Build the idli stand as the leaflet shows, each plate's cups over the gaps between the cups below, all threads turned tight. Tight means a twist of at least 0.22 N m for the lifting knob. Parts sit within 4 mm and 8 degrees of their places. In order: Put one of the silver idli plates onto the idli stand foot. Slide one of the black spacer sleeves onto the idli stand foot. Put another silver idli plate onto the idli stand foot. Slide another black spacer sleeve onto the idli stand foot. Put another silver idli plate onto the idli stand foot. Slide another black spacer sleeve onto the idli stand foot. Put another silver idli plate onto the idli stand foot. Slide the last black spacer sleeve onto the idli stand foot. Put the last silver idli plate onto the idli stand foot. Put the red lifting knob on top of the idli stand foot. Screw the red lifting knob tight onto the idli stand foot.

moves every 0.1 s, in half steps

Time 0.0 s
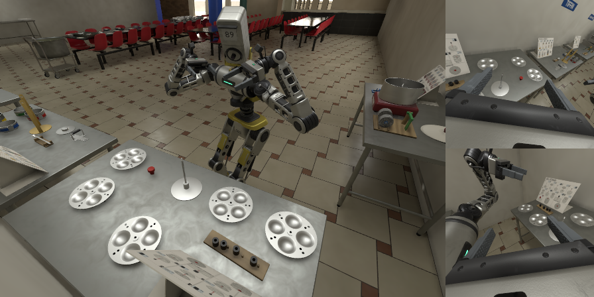C537 R479579516552529420418490443111e416621584 L507569456411534469465494594110e589608445

hold
R500494500 L500494500
R500482500e500482500 L500482500e500480500
R500468500e500468502 L500468500e496470499
R500464500e500464502 L500464500e494468499
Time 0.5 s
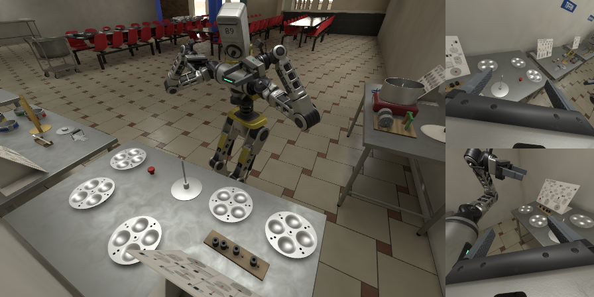C537 R479574516552529420418490444111e416617584 L507564456411534469465494594110e590604445

R500476500e500474502 L500476500e498476498
R500490500e500490500 L500490500e500490500
hold
hold
B500500502
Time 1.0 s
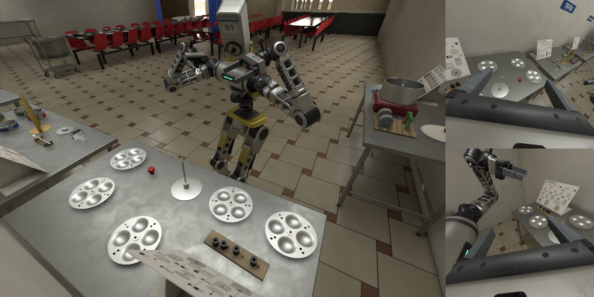C537 R479572516552529420418490443111e416614584 L507562456411534469465494594110e589601445

B500500510
B500500523
B500500537
L502500500 B500500550
R502500498 L502500500 B500500560
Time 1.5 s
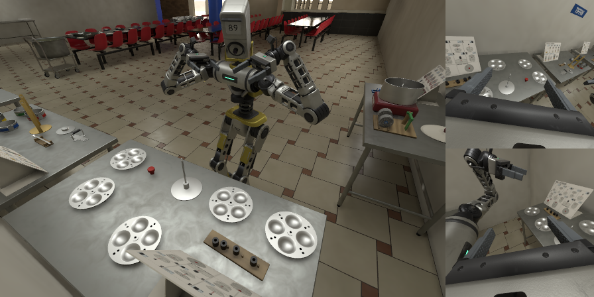C537 R485572510562529427426490434111e414614572 L520562454416534458454494589110e601601452

L502500500 B500500568
B500500573
B500500575
B500500573
B500500568
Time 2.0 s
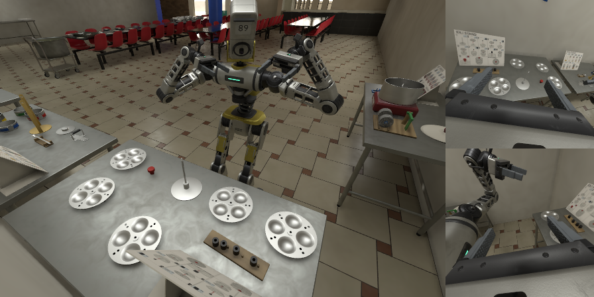C537 R501572500579529446446490416111e416614541 L550562456430534437432494573110e627601475

B500500560
B500500550
B500500538
B500500524
R498500500 B501500510
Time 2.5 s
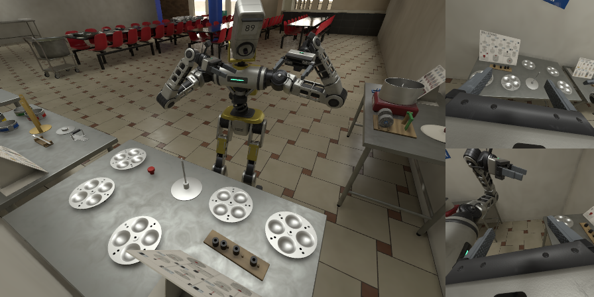C537 R511572496586529458459490409111e421614522 L566562460440534428422494562110e641601492

L498500498 B508500501
R498500500 B520500499
B535500500
L497502494 B547500501
B556500501
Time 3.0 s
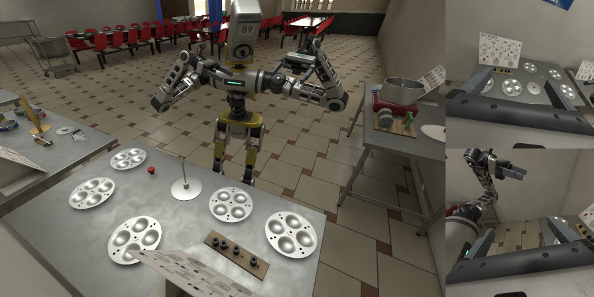C537 R505572481586529458459489409111e416614509 L560562444440534428422494562110e637601480

B561500501
B561500501
B557500500
R500500502 B550500500
B540500500
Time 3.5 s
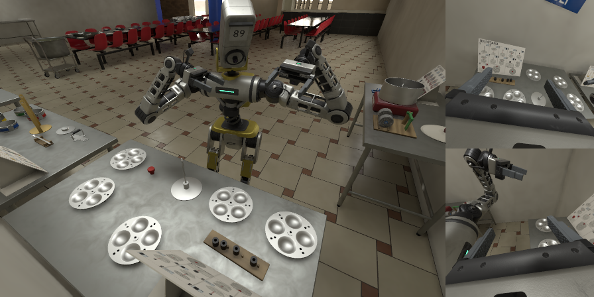C537 R495572452586529458459490409111e406614480 L549562416440535428422494562110e626600452

B527500501
B512500501
hold
hold
hold
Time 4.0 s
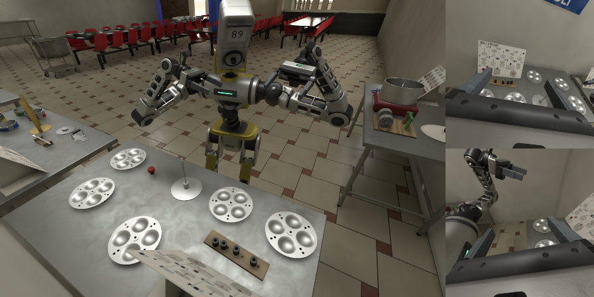C537 R493572448586529458460490409111e403614473 L548562412440534428422494562110e624600445

hold
hold
hold
R502518488500500500495
R502538473502502502483
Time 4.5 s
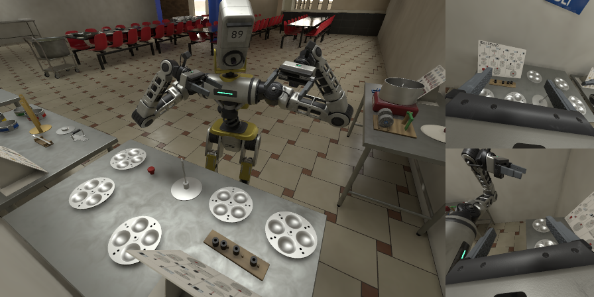C537 R494574446586529458459490409094e404615473 L548562411440534428422494562110e624600445

R505560459505506505500
R508578448506510509487
R509590444508514513500
R509594442513516516488
R509594444515518516500
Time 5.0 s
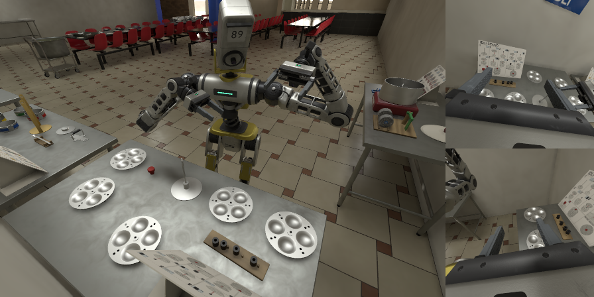C537 R496596432577542452451492413069e406624477 L548562411440534428422494562110e624600445

R511596444515518516488
R511596445513518516500
R512596447515520516488
R510594450514520514500
R512594449514518514493
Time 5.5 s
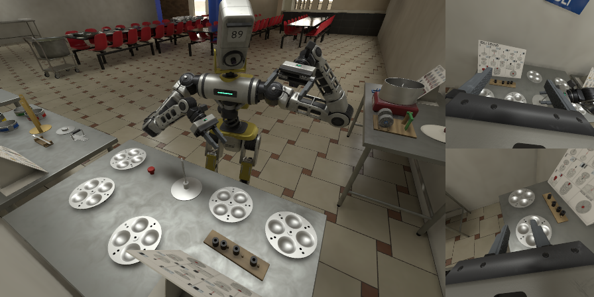C537 R499620419563557447438495421045e412630475 L548562411440534428422494562110e624600445

R512596449514518514500
R514594451516518514500
R515594453516518512500
R515596453516520512500
R517596455516520512500
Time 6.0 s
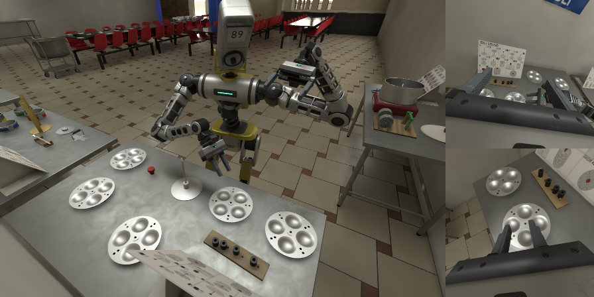C537 R503648404545572448425498434038e422636471 L548562411440534428422494562110e624600445

R517594457516518512500
R518592461516516510500
R519586465513516508500
R518572473509512505500
R515556479505506503500
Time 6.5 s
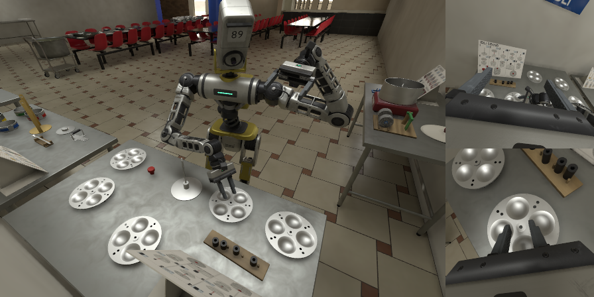C537 R507669396533581452417500444038e435639467 L548562411440534428422494562110e624600445

R512540486
R509530491
R505516495
hold
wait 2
R498508500502502500500
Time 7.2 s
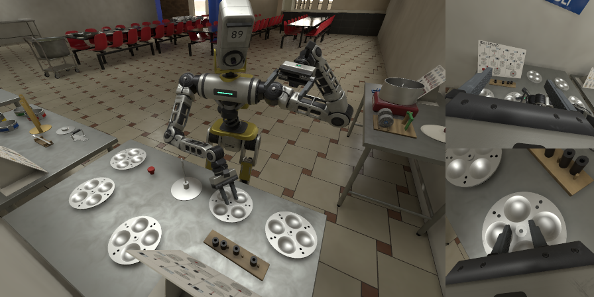C537 R509676393532582452417500444038e438641467 L548562411440534428422494562110e624601445

R498514500
R500514502
R500510502
hold
R498504500
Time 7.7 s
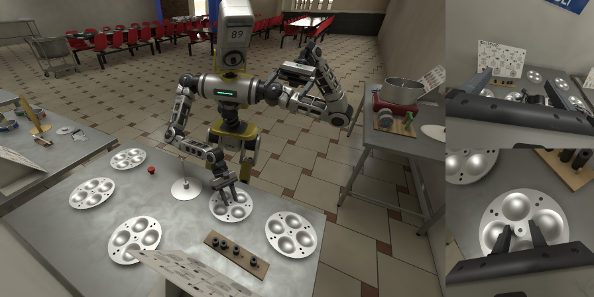C537 R509679394532582452417500445038e439641468 L548562411440534428422494562110e624601445

R500502500500500500463
hold
hold
hold
R500498500
R500484500
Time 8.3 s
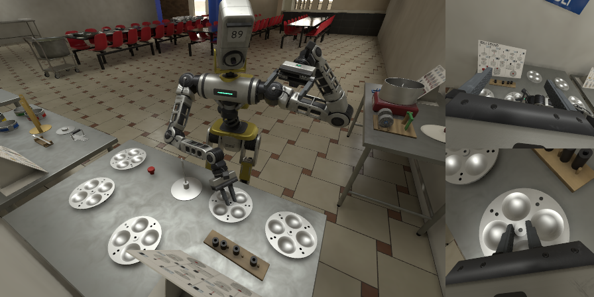C537 R509679394532582452417500445026e439641468 L548562411440534428422494562110e624601445

R498466500
R492440503
R481420507498498500500
R470410513500496500500e468476493
R458410517500494500500
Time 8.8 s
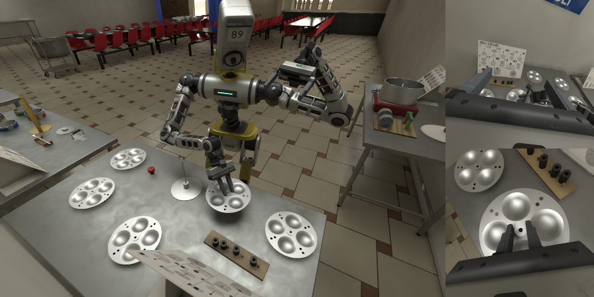C537 R505663395532582452417500444026e434637466 L548562411440534428422494562110e624601445

R451414520500494500500
R445416523500494500500
R441420526500494500500
R436426529500494500500
R430432532500494500500
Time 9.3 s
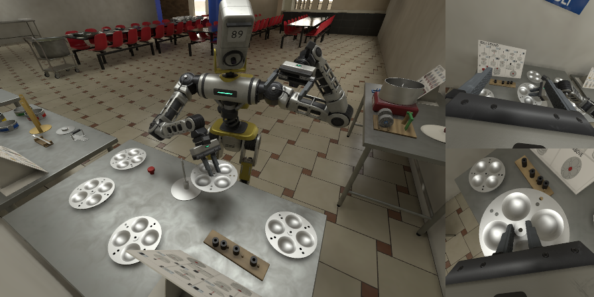C537 R490641402535582454421500439026e421629467 L548562411440534428422494562110e624601445

R426438534500494500500
R421448537502494500500
R417460538502494500500e444488541
R417476540500494500500
R423490539500494500500
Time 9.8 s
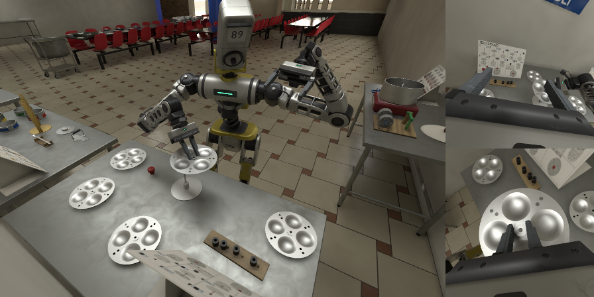C537 R469628412538582456424500435026e405624477 L548562411440534428422494562110e624601445

R436500531
R451506524500498500500
R464510518
R476508512
R487506506
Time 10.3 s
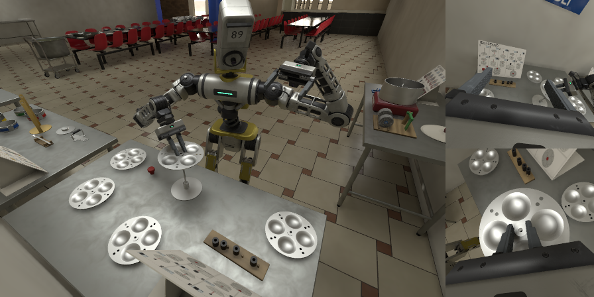C537 R457630418539582457425500433026e397625488 L548562411440534428422494562110e624600445

hold
hold
hold
R502508500
R504518501
R504522501
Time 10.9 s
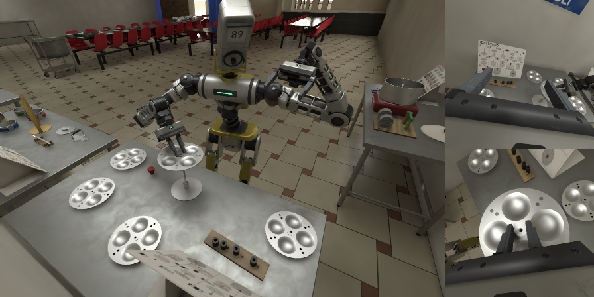C537 R457632419539582457425500433026e397626490 L548562411440534428422494562110e624600445

R502518502
R500514500
R500514500
R500524500
R500536500
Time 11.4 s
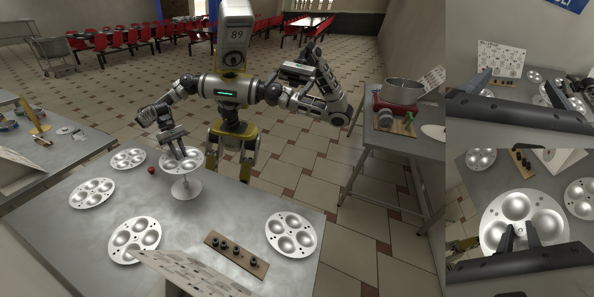C537 R457637419539582457425500433026e397628492 L548562411440534428422494562110e624600445

R500556500
R500574500
R500584500
R500584500
R500584500
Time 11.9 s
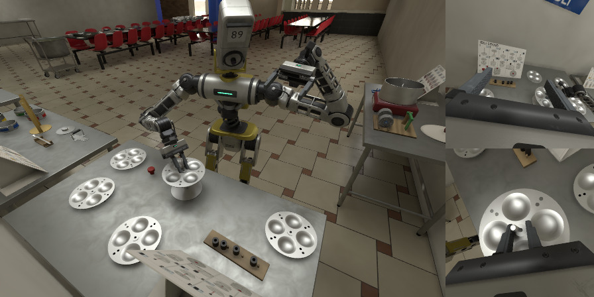C537 R457656419539582457425500433026e399635499 L548562411440534428422494562110e624600445

R500578500
R500562500
R500544500
R500526502
R500516500
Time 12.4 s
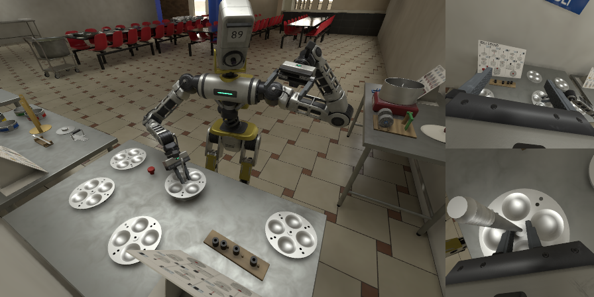C537 R457671419539582457425500433026e401639504 L548562411440534428422494562110e624600445

hold
R500502500
hold
hold
R500502502500500500511 L502514486500500500495
L503532467502500500485
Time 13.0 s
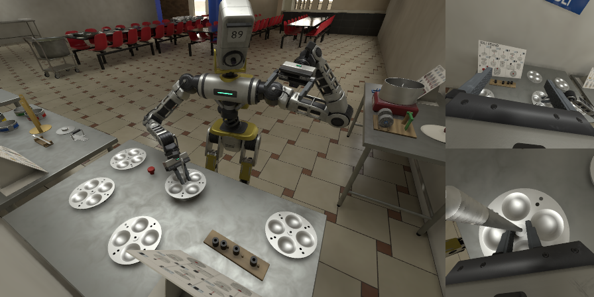C537 R457672419539581457425500433026e401639504 L548563410440534428422494562105e623602444

L503550445504500497500
L503564431505498495489
L498574423507498493500
R498498500 L492576424509498491490
R493484507 L488578427510496488500
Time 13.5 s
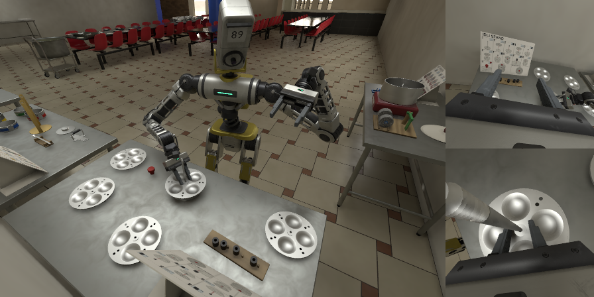C537 R457672419539582457425500433037e401639504 L548580393443541429421495561074e617618442

R486464512 L484578428510496488489
R468444513 L481580430511498490500
R451434508502500502503 L479580432511498490490
R435446486502502502500 L473582435511498490500
R428468467500504500500 L471582436511498490489e468520477
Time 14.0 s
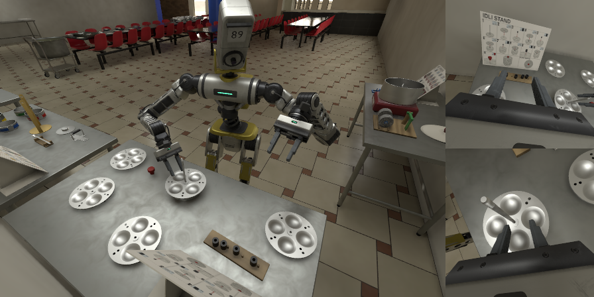C537 R447659420538582457425500434040e395632506 L542602374449554433419497559053e614622440

R433486462 L468582438511496490500
R444494466500502500500 L466582441511496490492
R458500476500502500500 L465582445511498490500
R471504484 L463584447511498490500
R484504490 L459586450511498490500
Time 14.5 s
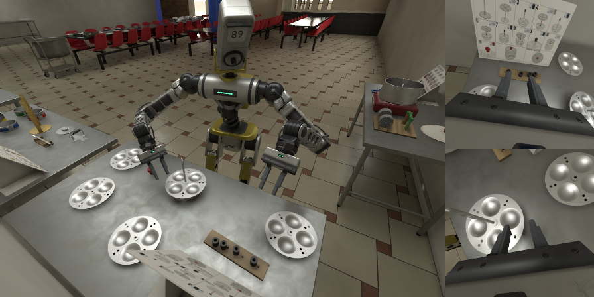C537 R433657413537582457424500435040e394629504 L533625359456565438418498557034e602628433

L458586454511498492500
L458586456511498492500
L457588458511498490500
L455588461509498491500
L456588465509496492500
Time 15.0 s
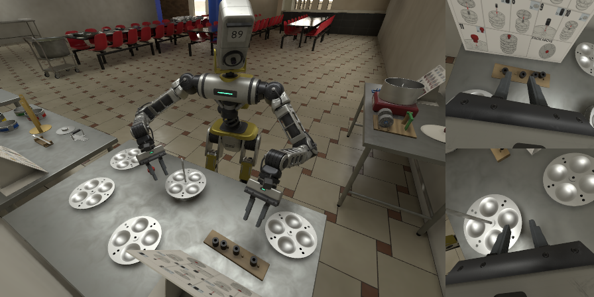C537 R433657412537582456424500435040e394629504 L521649347463575445417500556034e587633427

L457584471509496492500
L459578474509498494500
L466566479
L473552484502500498500
L482536491
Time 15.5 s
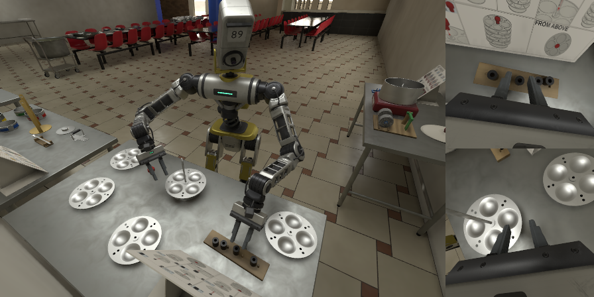C537 R433657412537582456424500436040e394629504 L511668341467580450416500555034e574636425

L487524494
L493512497
hold
hold
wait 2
L502510502
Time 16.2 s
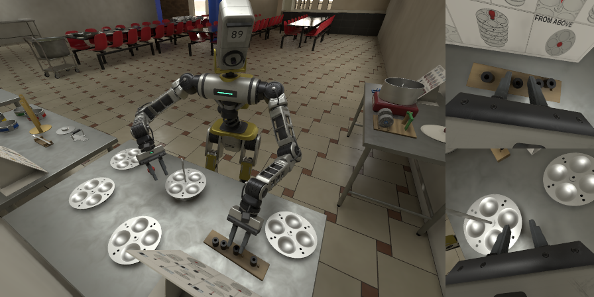C537 R433657412537582456424500435040e394629504 L510672340467580449416500555034e572636425

L502518502
L502520502
L500516500
L500512500
L500508500
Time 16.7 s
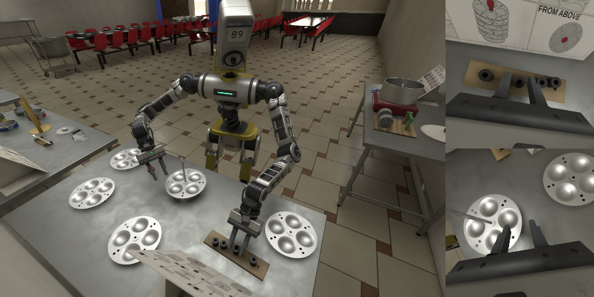C537 R433657412537582456424500435040e394629504 L510676340467580449416500555034e572638425

L500504500
hold
hold
L500500500500498500466
hold
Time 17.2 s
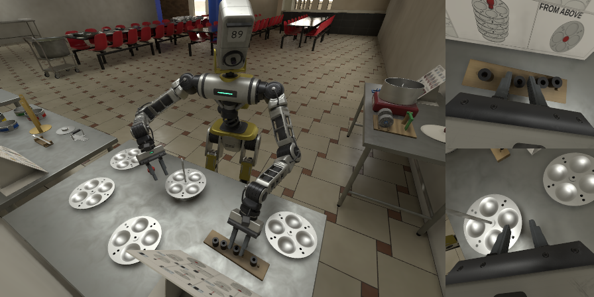C537 R433657412537582456424500435040e394629504 L510676340467580449416500554023e572638426

hold
hold
L500488500
L498468502e500496498
Re504506499 L487450518500504500500e504496497
L467442546500510500500e506500501
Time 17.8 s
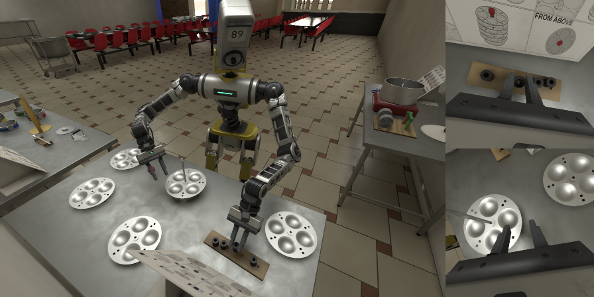C537 R433657412537582456424500435040e394629504 L510672341467580449416500554023e572637425

L452442566500518500500
L444446578502526500500
L438454583502532500500
L437456585500534502500
L435458587500536502500
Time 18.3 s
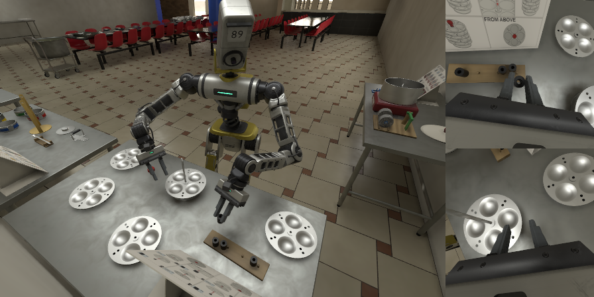C537 R433657412537582456424500435040e394630504 L496658360458580457430500571023e573637426

L437458587502536500500
L437458587502534500500
L437460587500534500500
L437460587500534500500e462498492
L437460587500534500500e456496493
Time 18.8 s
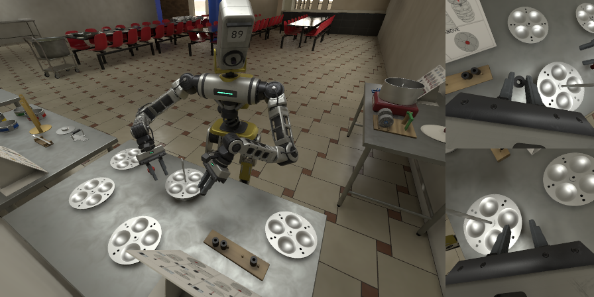C537 R433657412537582456424500435040e394630504 L477645386445580475458500591023e566636424

L437462587500534500500e452492492
L439460587500534500500
L441462586502532500500
L442464582502530500500
L451468573500524500500
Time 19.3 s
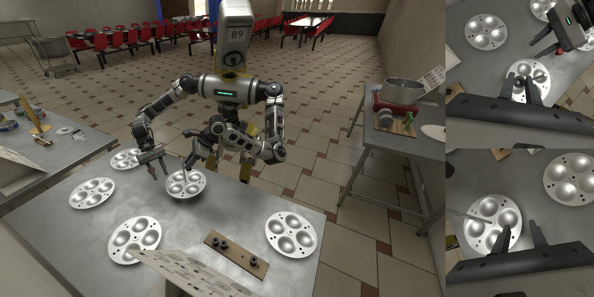C537 R433657412537582456424500435040e394630504 L461635409440580492487500599023e552633421

L461476559500516500500
L472482543500508502500
L480486528
L488490516500502500500
L495496507
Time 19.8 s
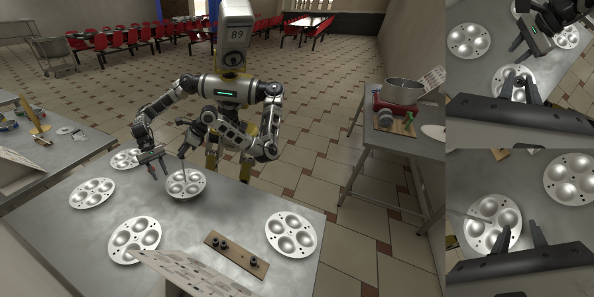C537 R433657412537582456424500435040e394630504 L454630420440580497495500600023e545630421

hold
hold
L500506500
L498512502
L498516502
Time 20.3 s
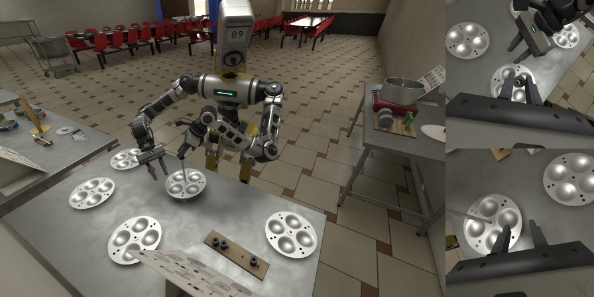C537 R433657412537582456424500435040e394630504 L454631420440580497496500600023e545631422

L500522500
L500542500e513526516
L500564500e518538523
L500580500
L500588500
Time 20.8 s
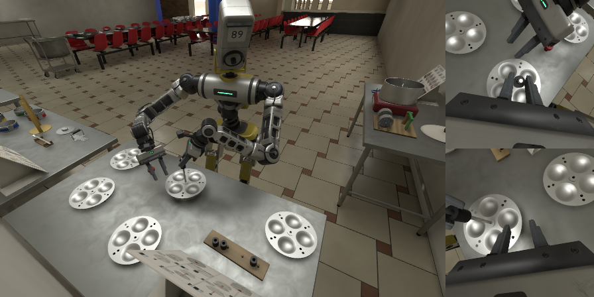C537 R433657412537582456424500435040e394630504 L454647420440580497496500600023e549638426

L500590500
L500588500
L500572500
L500552502
L500534500
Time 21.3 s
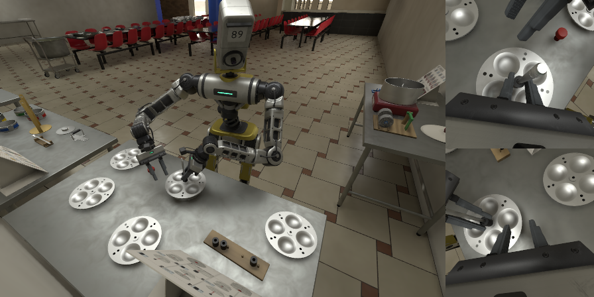C537 R433657412537582456424500435040e394630504 L454665420440580497496500600023e554645431

L500520500
L500508500
hold
hold
R495508483500502500500 L500502500500500500511
R490514463500506500500
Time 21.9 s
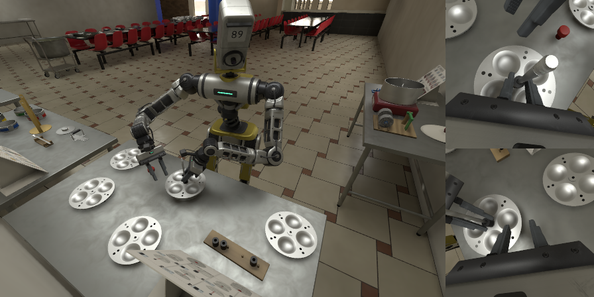C537 R432658411537582456423500436040e395630503 L454667420439580497496500600025e555646432

R478520437500516500500
R467522420498526498500
R459522411496532499500
R455520410496534499497 L502496500
R453520408496536499500 L510482500
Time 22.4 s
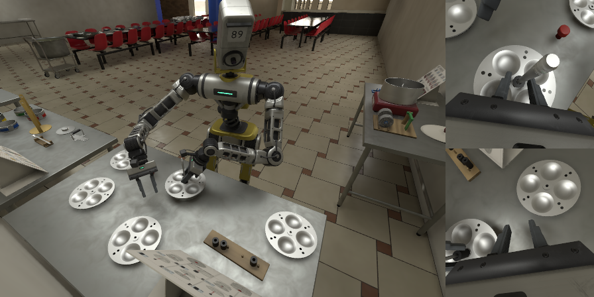C537 R424663390527581448411501455037e401632490 L454667420440580497496500600034e555646432

R455520408496536499500 L522466498
R459520407496536501500 L533452489500498500500
R465522406496536501500 L543446475502496500503
R477528410496534501500 L548454448502490498500e527482481
R489532417496532501500 L550468421500484498500
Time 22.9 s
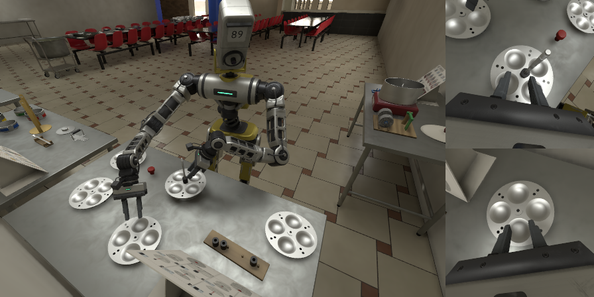C537 R414670366510579440401501485037e414628471 L463656414440580495492500600037e561642428

R501530433496524501500 L548480407500480498500
R512526451496518501500 L548486405502478498503
R515522467 L546492408502478498500
R515516479 L545498412500480498500
R511508490 L537504425500484500500
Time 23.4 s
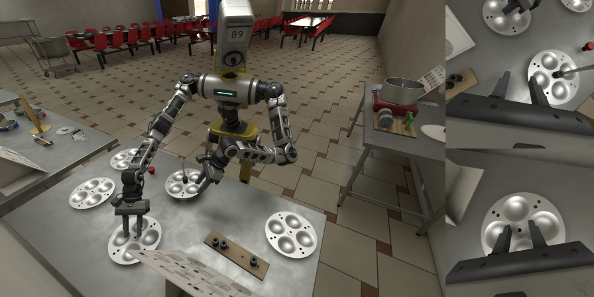C537 R417676354502578437400500498037e428622459 L476653390444581485473500596040e568637424

R504504497500502500500 L529508443500488500500
L522510460
L516510471
L508506485
hold
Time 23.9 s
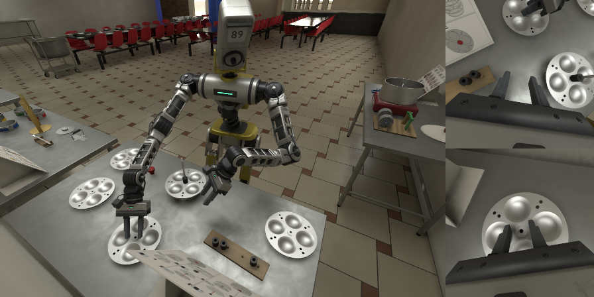C537 R417677354501578437400500499037e429622458 L481655380445581482468500595040e570635424

hold
L498500500500498500500
hold
hold
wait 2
R500504500
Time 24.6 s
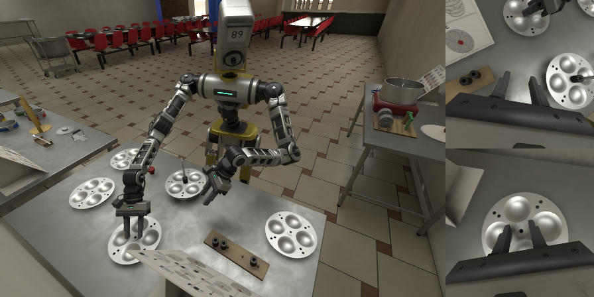C537 R417677354501578437400500499037e428622458 L481655379445581481467500594040e570635423

R500510502
R500510502
R498510502
hold
hold
